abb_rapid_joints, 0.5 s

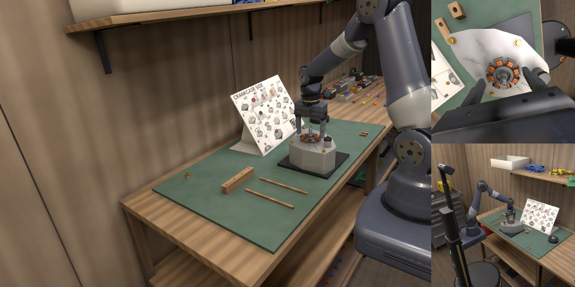R joints 26 31 92 0 57 65, 445 -188 140, 0 0 -100, -100 1 0, 83. Torso joints 529. Base. Camera -8 766 581, 66 -64 -40, -73 -67 -13
MoveAbsJ [26.1,31.0,92.0,0.1,56.9,64.5], vmax, fine, tool0;
g_MoveTo 83.5;
Set_torso [529.1];
Set_base [0.0,0.0,0.0];

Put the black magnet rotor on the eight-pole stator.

MoveAbsJ [26.0,27.1,88.9,0.1,63.8,64.5], vmax, fine, tool0;
